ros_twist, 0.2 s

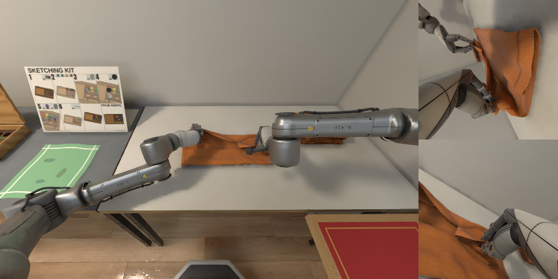R 583 -206 58, 31 0 -95, 94 -15 30, 2, tips 17 41 134, 25 58 136, 7 61 136, -11 60 132. L 660 71 65, 93 0 -36, 0 100 0, 0, tips 17 -41 135, 25 -57 136, 6 -56 136, -11 -51 132. Base. Head 0 46. Camera 136 0 560, 69 0 -72, 0 -100 0

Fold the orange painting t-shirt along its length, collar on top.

right_twist: {linear: {x: 0.000, y: -0.002, z: 0.003}, angular: {x: 0.00, y: 0.00, z: 0.00}}
right_gripper: {position: 0.024}
right_thumb: {thumb_x: -0.002, thumb_y: -0.018, thumb_z: 0.001}
right_index: {index_x: -0.004, index_y: 0.026, index_z: -0.004}
right_middle: {middle_x: 0.000, middle_y: 0.011, middle_z: -0.003}
right_ring: {ring_x: 0.000, ring_y: 0.016, ring_z: -0.001}
left_twist: {linear: {x: -0.022, y: 0.004, z: -0.008}, angular: {x: 0.00, y: -0.14, z: 0.00}}
left_gripper: {position: 0.000}
left_thumb: {thumb_x: 0.000, thumb_y: 0.000, thumb_z: 0.000}
left_index: {index_x: 0.000, index_y: 0.000, index_z: 0.000}
left_middle: {middle_x: 0.000, middle_y: 0.000, middle_z: 0.000}
left_ring: {ring_x: 0.000, ring_y: 0.000, ring_z: 0.000}
cmd_vel: {linear: {x: 0.000, y: 0.000}, angular: {z: 0.00}}
head: {pan: 0.00, tilt: 0.00}
